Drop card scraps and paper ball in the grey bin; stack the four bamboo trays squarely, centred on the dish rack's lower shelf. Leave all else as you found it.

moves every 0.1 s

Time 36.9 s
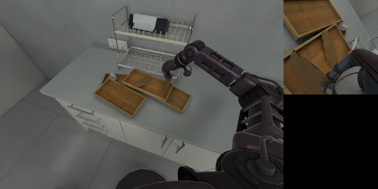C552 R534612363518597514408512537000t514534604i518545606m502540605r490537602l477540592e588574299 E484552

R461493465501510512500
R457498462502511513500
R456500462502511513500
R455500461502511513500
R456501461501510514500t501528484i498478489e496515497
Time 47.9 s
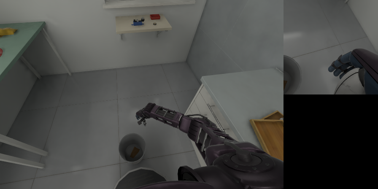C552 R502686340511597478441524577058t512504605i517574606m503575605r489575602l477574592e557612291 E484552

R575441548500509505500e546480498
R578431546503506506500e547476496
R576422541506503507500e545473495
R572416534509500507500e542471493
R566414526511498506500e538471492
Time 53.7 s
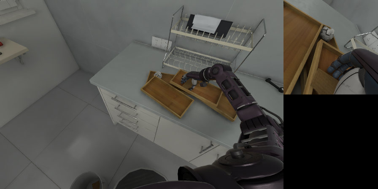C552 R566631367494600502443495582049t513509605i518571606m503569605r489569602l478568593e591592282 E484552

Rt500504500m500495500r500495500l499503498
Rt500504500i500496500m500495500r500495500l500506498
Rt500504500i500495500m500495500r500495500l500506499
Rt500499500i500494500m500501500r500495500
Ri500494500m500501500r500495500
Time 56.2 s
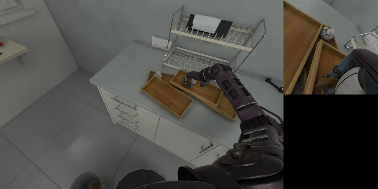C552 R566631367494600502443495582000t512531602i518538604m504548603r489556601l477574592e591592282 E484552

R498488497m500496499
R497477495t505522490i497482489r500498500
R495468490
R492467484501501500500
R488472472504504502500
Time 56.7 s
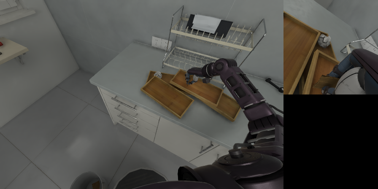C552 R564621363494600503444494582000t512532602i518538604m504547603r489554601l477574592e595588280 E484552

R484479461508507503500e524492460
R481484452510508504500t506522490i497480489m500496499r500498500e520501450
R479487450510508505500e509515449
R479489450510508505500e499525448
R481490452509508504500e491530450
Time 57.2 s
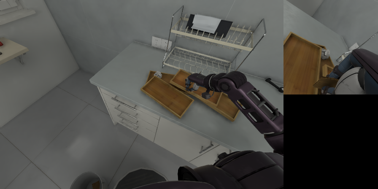C552 R555613343489598519455478587000t512531603i518538604m504547603r489553602l477574592e602591258 E484552

R485491460508507503500i497480488m500497498r500498499e488526458
R488494471506506502500e489519469
R493498484e493510483
hold
R499500500t507523489r500499500
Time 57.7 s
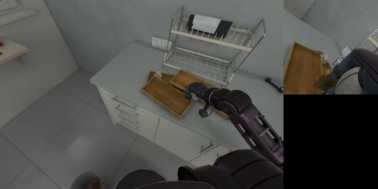C552 R550610331488595529463469587000t512531603i518538604m504546603r489553601l477574592e598599245 E484552

hold
hold
B500501502
B499502507
B497505515
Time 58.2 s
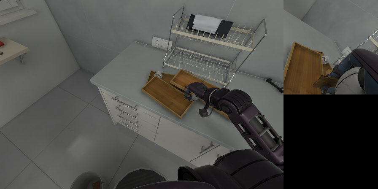C552 R550610331488595528463469588000t513531603i518539604m504546603r489553601l477574592e597599245 E484552

B495508524
B493511534
R498499499500500500500 B492513542
R499500500 B490516549
Ri497479487 B489518556
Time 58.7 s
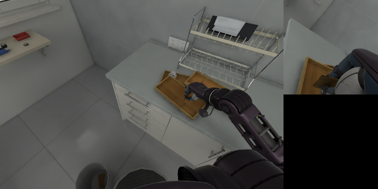C552 R550610331488595528463469588000t513531603i518539604m504546603r489553601l477574592e597599245 E484552

B487520562
B486522569
B485524573
B484525579
B483525581
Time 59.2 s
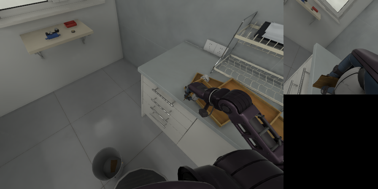C552 R550610331488595528463469588000t513531603i518539604m504546603r489553601l477574592e598599245 E484552

B482527586
B482528588
B482528588
B481528589
B481527587
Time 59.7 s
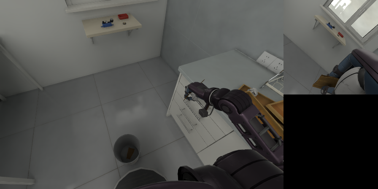C552 R550610331488595528463469588000t513531603i518539604m504546603r489553601l477574592e598599245 E484552

Rt508522490i497478487 B482527586
B483526584
B483525580
Rm500498499r500498500 B484524576
B485523572
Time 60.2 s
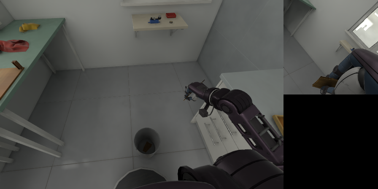C552 R550610331488595528463469588000t514531603i518538604m504546603r489552601l477574592e598599245 E484552

B487521566
Rt507523489r500497499 B488519560
B490517552
B491515546
B492513539
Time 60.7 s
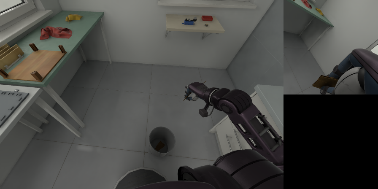C552 R550610331488595528463469588000t514531603i518538604m504546603r489550601l477574592e598599245 E484552

B494510530
B496507521
B498504512
hold
hold
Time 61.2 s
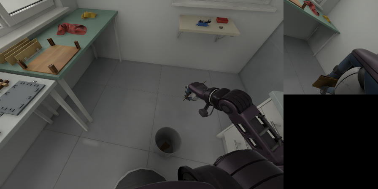C552 R550610331488595528463469588000t514531603i518538604m504546603r489550601l477574592e598599245 E484552

hold
Rr501499500
hold
hold
R499514500498500499500
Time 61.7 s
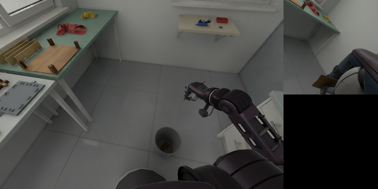C552 R550610331488595528463469588000t514531603i518538604m504546603r490550601l477574592e598599245 E484552

R499529501496500498500
R499545501494500497500
R499554502493500497500
R498559502493500497500
R498560502492500497500i496478486m500499500
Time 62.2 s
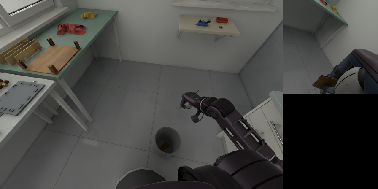C552 R550631332492598519462479590000t514531603i518538604m504546603r490550601l477574592e594603244 E484552

R499561501492500496500
R499561501492500496500
R499560501493500496500
R499560502493500496500
R499560502492500496500
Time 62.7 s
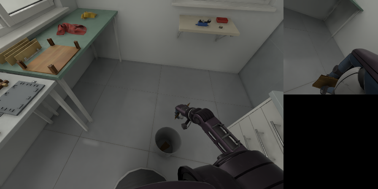C552 R550661332497600506461493592000t514531603i518538604m503546603r490550602l477574592e587611247 E484552

R499561502492501496500
R499560501492501496500
R499560501492500497500
R499560501492500497500
R499560502493500496500
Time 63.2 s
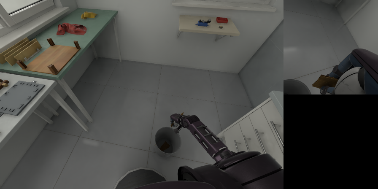C552 R550691332502600492461508592000t514531603i518538604m503546603r490550602l477574592e576618257 E484552

R499559502493500496500
R499556502493500496500
R500546501494501497500
R501533500496501497500
R501518499
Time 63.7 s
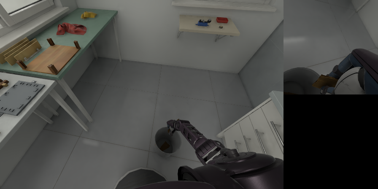C552 R550715333507598482462520590000t514531603i518538604m503546603r490550602l477574592e560621273 E484552

R500506499499500499500
hold
Rt508523489i496477486m500498499r499500500
hold
hold
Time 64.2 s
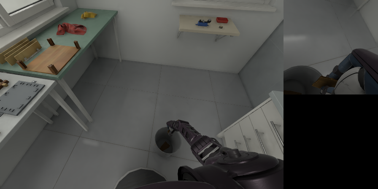C552 R550717333508598481462521590000t514530603i518538604m503546603r489551602l477574592e558621276 E484552

Rt506518492i497483490m500499499
R500499500t502506498i499494497m500500499
R500498500t500499500i500501500m500501500r500501500l500501500
Rt500497500i500502501m500503501r500504500l500503499
R500498499t500495500i500504501m500505501l500504499
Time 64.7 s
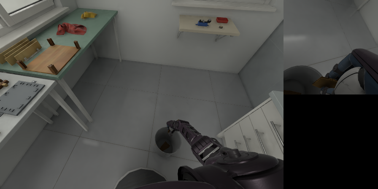C552 R551717333508598481462521590002t514529603i518541605m503547603r489552602l476575592e558621275 E484552

R500497499t500481500i501524500m500515501r500512501l500510496
R499487499t499471501i500536500m500526502r499525501
R499476500t500474502i499535500m500529502r500523501l501507497
R499464499t499484501i499522499r501514500l500506497
R500460499r501508499
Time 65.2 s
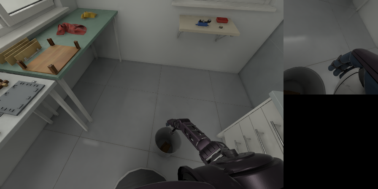C552 R551709333508598481462521590067t513499605i518579606m503578606r489577603l477585587e566620269 E484552

R499463499t500498499e521495482
R499471500
R499484500
Rl500499500
R499499499l500497502
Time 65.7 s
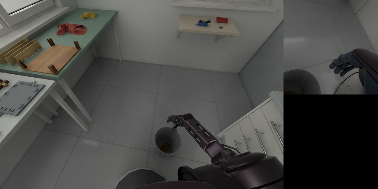C552 R551697333508598481462521590072t513497604i518582605m503581606r490582602l476587586e572619264 E484552

Rl500495503
Rl500497502
Rl500497502
R498498502
R491490513502499501500
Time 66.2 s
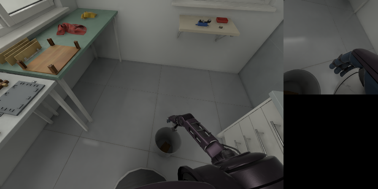C552 R550697333508598481462521590072t513497604i518582605m503581606r490582602l476582589e572619264 E484552

R478474531504498503500
R463452551507497505500
R452431565510497507500
R445411572512496508500
R444397569513495508500
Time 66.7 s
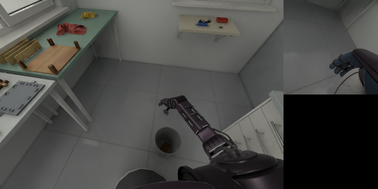C552 R533672357500600493457506590072t513497604i518582605m503581606r490582602l476582589e567616278 E484552

R448390560514494507500e484475551
R455395546513494506500
R465408532511495504500
R475429520509496503500
R485457509
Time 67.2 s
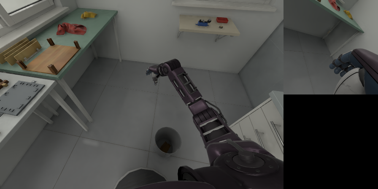C552 R514626379492599513449485585072t513497604i518582605m503581606r490582602l476582589e560604298 E484552

R494482503503499501500
hold
hold
hold
hold
B500499498
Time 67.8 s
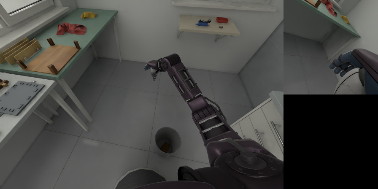C552 R512621381491598515449482584072t513497604i518582605m503581606r490582602l476582589e559603299 E484552

B502497492
B503493484
B505489475
B506485467
B508482458
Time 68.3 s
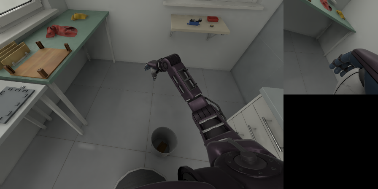C552 R512621381491598515449482584072t513497604i518582605m503581606r490582602l476582589e560603300 E484552

R499499499 B509479450
B510476444
B510473438
B511470432
B512468426
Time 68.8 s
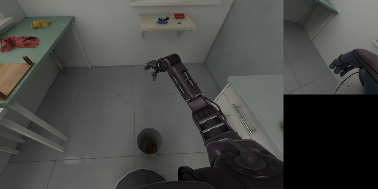C552 R512621380491598515449482584072t513497604i518582605m503581606r490582602l476582589e560603299 E484552

B513465421
B514464418
B514463416
B514462413
B514461411
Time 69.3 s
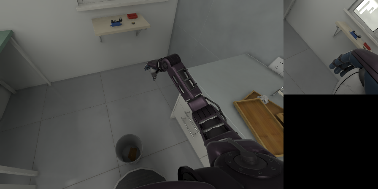C552 R512621380491598515449482584072t513497604i518582605m503581606r490582602l476582589e560603299 E484552

B514461411
B514461412
B514462413
B514463416
B514465420
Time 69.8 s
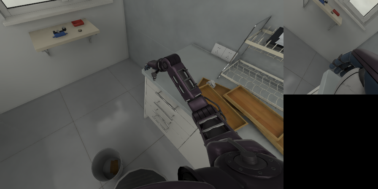C552 R512621380491598515449482584072t513497604i518582605m503581606r490582602l476582589e559603299 E484552

B513466423
B512468427
B511470432
B511473438
B510476445
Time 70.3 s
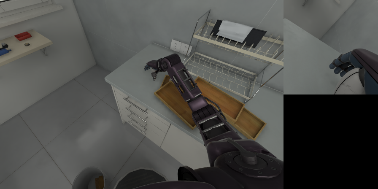C552 R512621380491598515449482584072t513497604i518582605m503581606r490582602l476582589e559603299 E484552

B508479452
B507483459
B506486468
B505490476
B503493485
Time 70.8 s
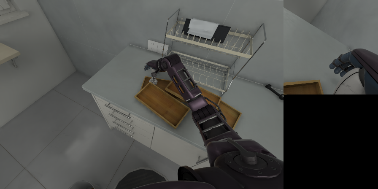C552 R512621380491598515449482584072t513497604i518582605m503581606r490582602l476582589e559603299 E484552

B501497493
hold
hold
hold
hold
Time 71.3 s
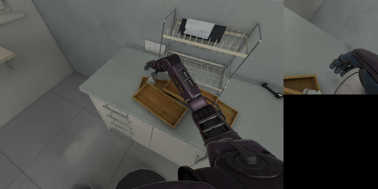C552 R512621380491598515449482584072t513497604i518582605m503581606r490582602l476582589e559603300 E484552

hold
hold
hold
R502510502
R504522506
R506531509
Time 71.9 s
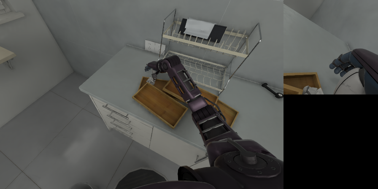C552 R513625382491598515449482584072t513497604i518582605m503581606r490582602l476582589e559604299 E484552

R506531509
R505525506
R502519502
R500514500
R499513499
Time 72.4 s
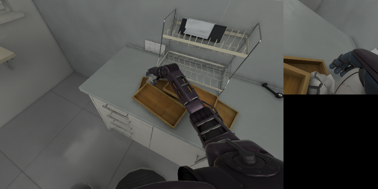C552 R515637385491598515449482584072t513497604i518582605m503581606r490582602l476582589e557606298 E484552

R500508499
R500504499
hold
hold
R499499499
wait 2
R499498499
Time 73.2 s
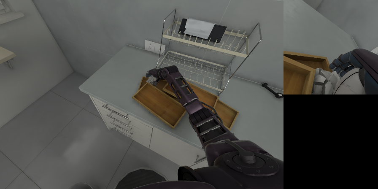C552 R515639385491598515449482584072t513497604i518582605m503581606r490582602l476582589e557606298 E484552

hold
hold
hold
Rt500507500i500494500m500495499r500494500l501497501
Rt500513500i500488500m500489499r500488500l501491503
Rt500513500i500488500m500489500r500488500
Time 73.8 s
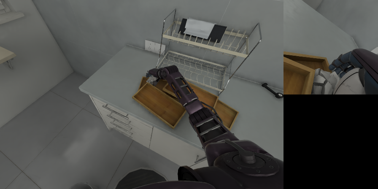C552 R515639385491598515449482584061t513503604i518576605m503576605r490576602l477579590e557606298 E484552

Rt500512500i500488500m500488500r500488500l500485502
Ri500492500m500492500l500491500
Ri500498500m500499500
Rt500510499i500495500m500499500r500496500l500497500
Rt501516497i500492499m500497499
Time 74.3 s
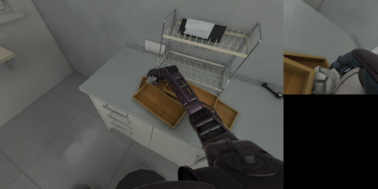C552 R515639385491598515449482584040t513514604i518566606m503566605r490564602l477565592e557606298 E484552

R499497499r500497500l500497500
R498486496t501513497i499490498m500495499r500496500l500497500
R498473493t501511498m500496500r500496500l500496500
R499465486t501510498i499490499
R502463479501499500500t501510498m500497500r500498500
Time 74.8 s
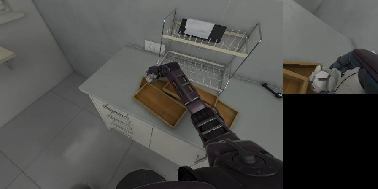C552 R515631382491598515449482584026t513523603i517563605m503561605r490558602l477560592e559605298 E484552

R508469465502499501500i500491499r500498500l500498500
R514476454502498502500t501507499i500493499r500497500l500497500
R518482446503498503500t501504500i500494499
R520483444503497503500t501502500i500495499m500499500r500498500
R520484443503497502500t501501500i500496499l500499500
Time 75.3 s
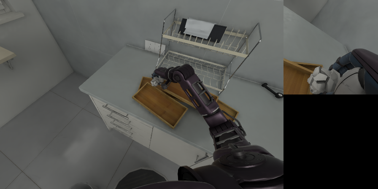C552 R521619362487597520448476582025t512522604i518561605m503559605r490555602l477557592e575607284 E484552

R520484443503497502500t500501500i500497500r500499500l500499500e538496456
R519484445503498502500t500501500
R518485448502498503500t500501500
R515488456502498502500r500499500l500499500
R511491467
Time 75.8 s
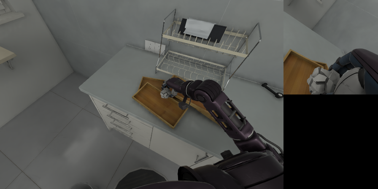C552 R530611337483595525446470578027t512520605i518560606m503559605r490554602l477556592e591604263 E484552

R506495482501499500500
R502498493t500501500
hold
hold
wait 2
R499501500
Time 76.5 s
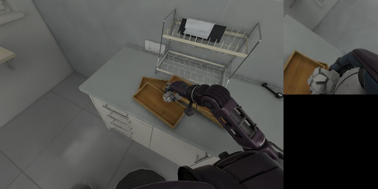C552 R531610332483595526445469578027t512519605i518560606m503559605r490553602l477555592e593603258 E484552

hold
hold
hold
R499500500
B499501504
B498504512
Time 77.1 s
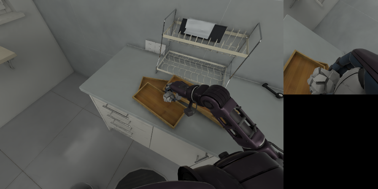C552 R531611332483595526445469578027t512519605i518560606m503559605r490553602l477555592e593603258 E484552

B497508521
B496511530
B494513539
B492516547
B491518554
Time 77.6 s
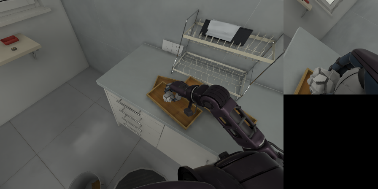C552 R531611332483595526445469578027t512519605i518560606m503559605r490553602l477555592e594603257 E484552

B490521561
B489523567
B488525573
B487526578
B486527582
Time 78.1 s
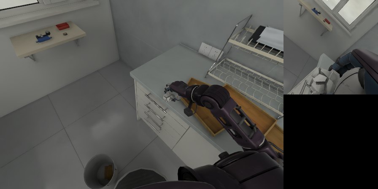C552 R531610332483595526445469578027t512519605i518560606m503559605r490553602l477555592e595603256 E484552

B486528584
B485529586
B485529587
B484530589
B485529588
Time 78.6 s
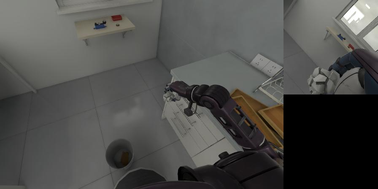C552 R532611332483595526445469578027t512519605i518560606m503559605r490553602l477555592e596603256 E484552

B486528585
B486527582
B487527579
B488525573
B489523568
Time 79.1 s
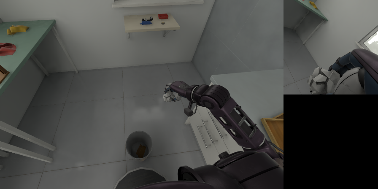C552 R532610332483595526445469578027t512519605i518560606m503559605r490553602l477555592e596603256 E484552

B489521562
B491519556
B492517549
B494514540
B495511531
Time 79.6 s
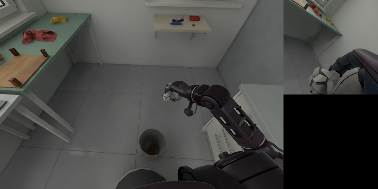C552 R532610332483595526445469578027t512519605i518560606m503559605r490553602l477555592e595603257 E484552

B496507523
B498504514
hold
hold
hold
